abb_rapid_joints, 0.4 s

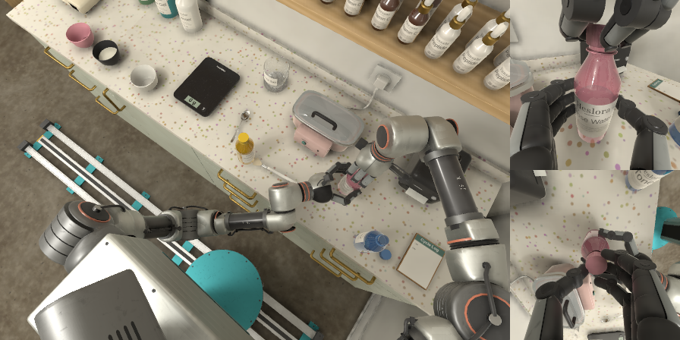R joints 101 22 -103 69 -77 86 46, 630 -118 173, -1 -1 -100, -100 2 1, 21, tips 0 -17 144, 23 18 146, 0 21 147, -23 4 142. L joints 15 -5 -47 96 -16 -32 113, 625 -124 81, 80 -58 -18, -59 -81 0, 52, tips 0 36 144, 23 -33 146, 0 -34 146, -23 -34 146. Torso joints 730. Base. Camera 267 -52 938, 22 21 -95, 64 -77 -2
T_ROB_R: MoveAbsJ [100.7,22.2,-103.4,68.6,-77.3,85.6,45.9], vmax, fine, tool0;
T_ROB_R: g_MoveTo 20.9;
T_ROB_R: Set_thumb [0.0,-17.1,143.9];
T_ROB_R: Set_index [23.0,17.6,145.7];
T_ROB_R: Set_middle [0.0,21.4,146.5];
T_ROB_R: Set_ring [-23.0,4.0,141.9];
T_ROB_L: MoveAbsJ [15.1,-5.0,-46.6,95.6,-16.3,-32.3,113.3], vmax, fine, tool0;
T_ROB_L: g_MoveTo 52.4;
T_ROB_L: Set_thumb [0.0,35.8,144.3];
T_ROB_L: Set_index [23.0,-33.1,146.2];
T_ROB_L: Set_middle [0.0,-34.3,146.1];
T_ROB_L: Set_ring [-23.0,-34.1,146.5];
Set_torso [730.2];
Set_base [0.0,0.0,0.0];

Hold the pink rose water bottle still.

T_ROB_R: MoveAbsJ [101.6,22.3,-105.1,67.9,-75.9,84.8,90.8], vmax, fine, tool0;
T_ROB_R: g_MoveTo 6.4;
T_ROB_R: Set_thumb [0.0,4.6,134.0];
T_ROB_R: Set_index [23.0,5.0,141.3];
T_ROB_R: Set_middle [0.0,3.7,141.1];
T_ROB_R: Set_ring [-23.0,3.7,141.8];
T_ROB_L: MoveAbsJ [15.0,-5.0,-46.6,95.7,-16.4,-32.2,113.4], vmax, fine, tool0;
T_ROB_L: g_MoveTo 38.0;
T_ROB_L: Set_thumb [0.0,8.8,137.2];
T_ROB_L: Set_index [23.0,-17.7,143.1];
T_ROB_L: Set_middle [0.0,-18.8,143.1];
T_ROB_L: Set_ring [-23.0,-18.5,143.5];
Set_base [0.0,-0.1,0.0];
